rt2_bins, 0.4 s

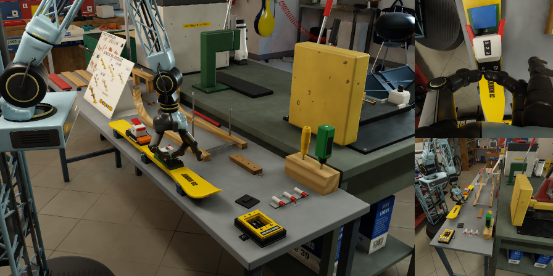R 505 -24 88, 0 -1 -100, 97 24 0, 3, tips 0 -16 158, 30 101 174, 0 10 161, -30 95 176. Base. Camera 432 -1310 722, 14 91 -40, 99 -16 0

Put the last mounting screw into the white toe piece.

0 128 128 125 128 128 128 255 128 128 128 128 128 128 128 128 128 128 128 128 128 128 128
